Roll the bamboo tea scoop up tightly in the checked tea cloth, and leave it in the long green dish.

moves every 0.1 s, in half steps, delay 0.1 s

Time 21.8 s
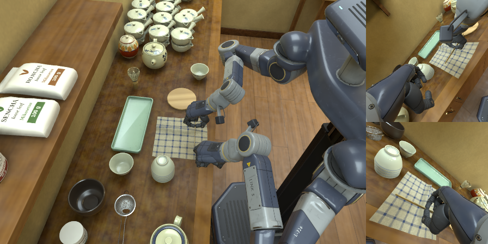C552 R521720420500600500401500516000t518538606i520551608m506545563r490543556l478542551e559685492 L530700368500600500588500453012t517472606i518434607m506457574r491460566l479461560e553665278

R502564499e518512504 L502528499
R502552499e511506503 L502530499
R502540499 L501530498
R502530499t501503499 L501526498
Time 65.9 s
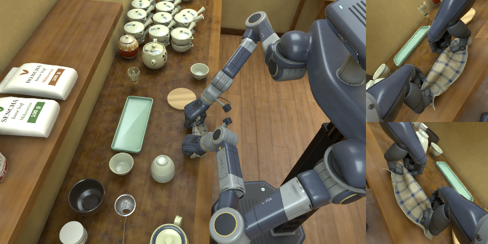C552 R521738434500600498409499458001t519534606i519556608m507544566r490542559l479541553e586663509 L520738402500600502587501451000t518465606i519443608m506456567r490459559l478460554e540682308

R499440498 L500440500
R494426500 L498426501e484464502
R474428505i500496498 L476426504e483460507
R451436511e474436495 L451436511i500504498e483460513
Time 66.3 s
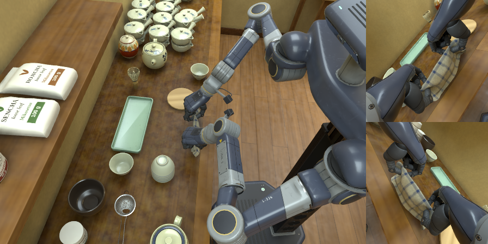C552 R520724434500600498409499458000t519535606i519556608m507544566r490542559l479541553e586654510 L519724402500600502587501451000t518465606i519443608m506456567r490459559l478460554e538677308

R431448515e466456491 L431450515e484464519
R426462516e462468490 L428462516e486472518
R453478509e473482491 L455478510
Re494496500 L486492502m500499499
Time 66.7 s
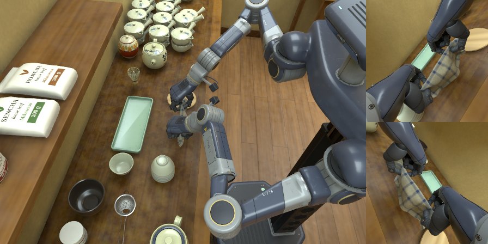C552 R505714438500600498409499458000t519535606i519556608m507544566r490542559l479541553e579642508 L504714405500600502587501451000t518465606i519444608m506456567r490459559l478460554e534669312

Rt499503499
hold
hold
L501500498
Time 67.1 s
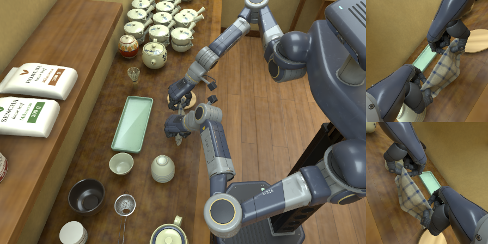C552 R505714438500600498409499458000t518535606i519556608m507544566r490542559l479541553e578642508 L504714406500600502587501451000t518465606i519444608m506456566r490459559l478460554e534668313

R499500498 L499500498
R476500504500502506500 L476500504502502506500
R444500513500502515500 L441502512502502514500
R422502517501504518500e469522494 L419502516500504516500
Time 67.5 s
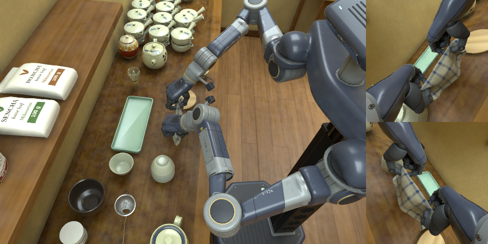C552 R500714439496600498409496459000t518535606i519556608m507544566r490542559l479541553e577643508 L499714406497600503587504451000t518465606i519444608m506456566r490459559l478460554e534669313

R416504519503504518500 L412504518501504518500
R418504518503504518500 L414504517503504520500e494498524
R419502516501504520500 L415502515503504520500e495498526
R421500515501504520500 L415500515503504520500e496500530
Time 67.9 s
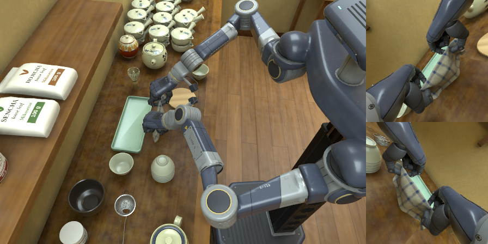C552 R481715443483599499409484461000t518535606i519556608m507544566r490542559l479541553e570648506 L479716411484599503584516448000t518465606i519444608m506456566r490459559l478460554e533669318

R420502518501504520500 L415502517503506520500
R420504518501504520500 L415502517501504520500
R422504517501504520500 L415502517501504520500
R424504517503504520500e468534480 L419504516504504522500
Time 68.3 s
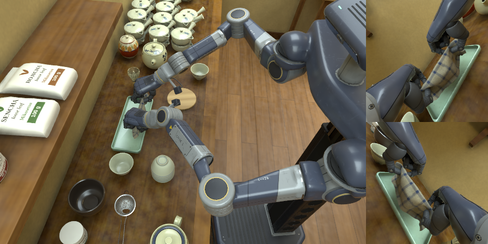C552 R462716447469595501411472464000t518535606i519556608m507544566r490542559l479541553e563656503 L459716415471595505579527446000t518465606i519444608m506456566r490459559l478460554e532669326

R428504516504502522500 L423506515504502522500
R451502511502500516500 L447504510503500518500
R483500505
L499496498
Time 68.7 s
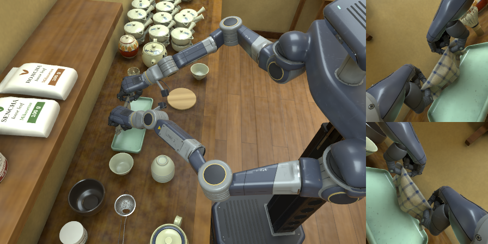C552 R448717451459591503415462464000t518535606i519556608m507544566r490542559l479541553e557663499 L445718419459591507575538445000t518465606i519444608m506456566r490459559l478460554e532670337

hold
R503496497501500502500
hold
hold
